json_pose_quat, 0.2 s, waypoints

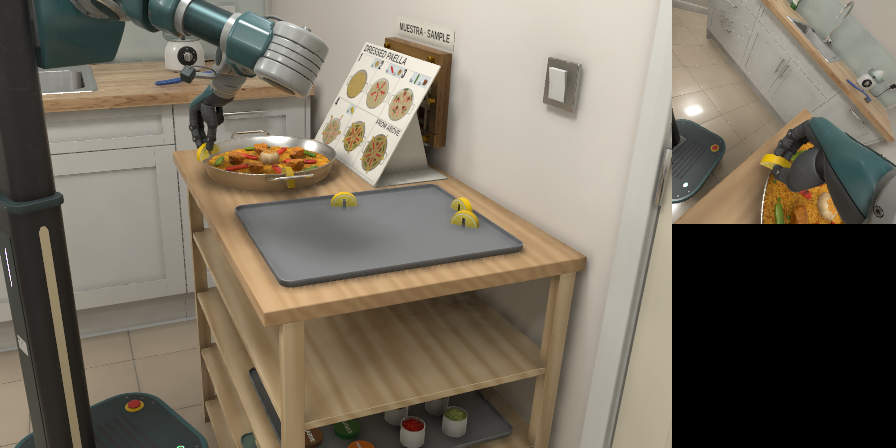R 279 -65 101, -3 0 -100, 4 100 -1, 10, tips 15 34 124, 24 58 125, 6 58 126, -10 41 58, -21 41 52. Base. Camera -541 -1327 519, 64 66 -38, 72 -69 1
{"arm": {"position": [0.279, -0.065, 0.101], "rotation": [0.013, -0.022, -1.000, 0.003], "gripper": 0.010, "thumb": [0.015, 0.034, 0.124], "index": [0.024, 0.058, 0.125], "middle": [0.006, 0.058, 0.126], "ring": [-0.010, 0.041, 0.058], "little": [-0.021, 0.041, 0.052]}, "base": [0.000, 0.000, 0.000]}

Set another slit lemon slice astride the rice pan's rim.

{"arm": {"position": [0.283, -0.056, 0.085], "rotation": [0.005, -0.040, -0.999, 0.001], "gripper": 0.000, "thumb": [0.016, 0.041, 0.122], "index": [0.023, 0.055, 0.124], "middle": [0.006, 0.055, 0.124], "little": [-0.020, 0.041, 0.052]}}
